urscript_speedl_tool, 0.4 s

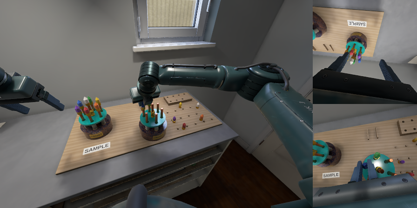R -65 299 416, -21 85 49, 91 0 41, 15. L -358 212 265, -8 89 44, -99 0 -17, 90. Base. Head -8 36. Camera 497, 0 59 81, 100 0 0

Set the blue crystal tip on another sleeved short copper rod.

speedl(in_tool([-0.010, -0.001, 0.014, 0.00, 0.00, 0.00]), a=5) # right
rq_move(233) # right
speedl(in_tool([0.000, 0.000, 0.000, 0.00, 0.00, 0.00]), a=5) # left
rq_move(46) # left
set_base([0.000, 0.000, 0.000])
set_head([0.00, 0.00])
